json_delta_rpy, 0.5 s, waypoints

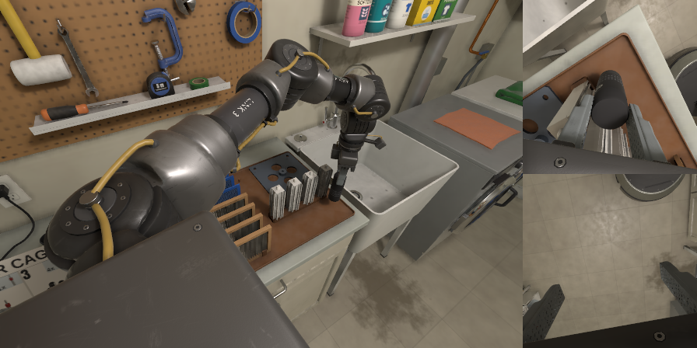R 343 -390 1238, 0 0 -100, 0 100 0, 110. L 638 376 1041, 0 0 -100, -77 -64 0, 38. Base. Head 54 43. Camera 100 67 1585, 43 59 -69, 81 -59 0

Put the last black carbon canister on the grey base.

{"right": {"position": {"x": -0.7, "y": -0.3, "z": 0.1}, "rotation": {"roll": 0.0, "pitch": -0.1, "yaw": 0.0}}, "left": {"position": {"x": -2.3, "y": -0.5, "z": 145.5}, "rotation": {"roll": 0.1, "pitch": 0.1, "yaw": 3.6}, "grip": 0.25}, "head": {"pan": -0.1, "tilt": 0.0}}
